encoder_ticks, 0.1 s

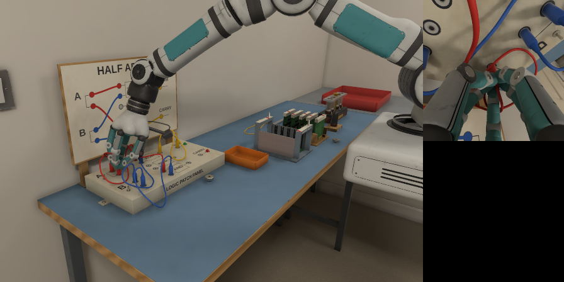R joints -23 54 71 23 43 -65, 705 344 75, 13 34 -93, 29 88 37, 4, tips 0 -4 140, 8 1 145, 7 11 148, -8 11 148, -9 1 145. Torso joints 714. Base. Camera 28 830 440, 56 -75 -35, -80 -61 1
1789,2663,2850,2313,2532,1314,4,0,-4,140,8,1,145,7,11,148,-8,11,148,-9,1,145,714,0,0,2048

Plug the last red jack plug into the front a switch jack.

1787,2675,2848,2310,2529,1316,0,0,2,136,-6,1,136,3,-1,141,2,-2,142,7,-1,136,713,0,0,2048
